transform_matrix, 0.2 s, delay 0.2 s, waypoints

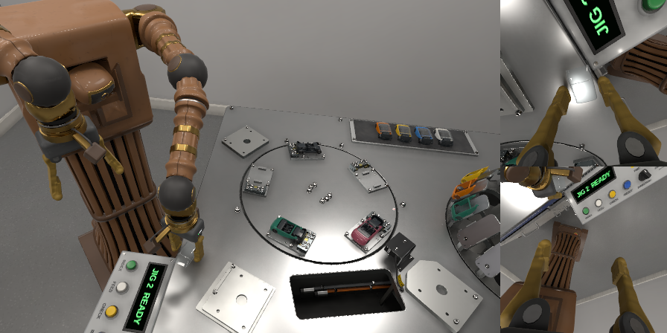R 481 -107 257, 0 0 -100, 0 -100 0, 100. L 585 23 16, 0 0 -100, -89 -46 0, 48. Camera 1003 -131 726, -55 45 -70, 60 80 3
right matrix: 1.000 0.001 -0.002 0.481 0.001 -1.000 -0.002 -0.107 -0.002 0.002 -1.000 0.257; gripper: 0.100
left matrix: 0.458 -0.889 -0.004 0.585 -0.889 -0.458 -0.002 0.023 0.000 0.005 -1.000 0.016; gripper: 0.048

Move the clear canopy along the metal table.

right matrix: 1.000 0.001 0.000 0.481 0.001 -1.000 -0.001 -0.107 0.000 0.001 -1.000 0.257
left matrix: 0.460 -0.888 -0.005 0.586 -0.888 -0.460 0.006 0.023 -0.007 0.002 -1.000 0.015; gripper: 0.031
